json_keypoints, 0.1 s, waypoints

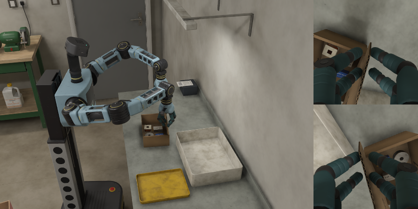R 557 -131 188, 1 0 -100, -95 30 -1, 9, tips 19 -13 132, 19 12 131, -19 13 132, -19 -13 131. L 529 160 186, 0 0 -100, 89 46 0, 10, tips 19 13 131, 19 -12 131, -19 -13 132, -19 13 131. Base. Camera 522 -1576 1222, -1 85 -53, 100 0 -2
{"right": {"points": [556.1, -130.3, 308.0, 570.8, -135.2, 188.2, 543.1, -126.6, 187.9], "thumb": [18.5, -13.4, 131.7], "index": [18.6, 11.8, 130.9], "middle": [-18.6, 13.0, 131.8], "ring": [-18.6, -12.7, 131.4]}, "left": {"points": [529.5, 160.5, 306.5, 542.6, 166.8, 186.4, 516.3, 153.2, 186.5], "thumb": [18.6, 13.5, 131.5], "index": [18.6, -12.3, 131.3], "middle": [-18.6, -12.7, 131.6], "ring": [-18.6, 12.5, 130.9]}, "base": [0.0, 0.0, 0.000]}

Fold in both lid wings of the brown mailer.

{"right": {"points": [541.9, -126.1, 308.0, 553.2, -134.4, 188.0, 530.7, -117.4, 188.0], "thumb": [18.5, -12.5, 130.9], "index": [18.6, 12.4, 130.4], "middle": [-18.6, 12.3, 131.6], "ring": [-18.6, -12.5, 131.5]}, "left": {"points": [519.4, 150.6, 306.5, 529.1, 160.5, 186.4, 509.7, 139.6, 186.5], "thumb": [18.6, 12.1, 131.5], "index": [18.6, -13.2, 131.5], "middle": [-18.6, -12.5, 130.5], "ring": [-18.6, 13.1, 131.5]}, "base": [0.0, 0.2, 0.000]}
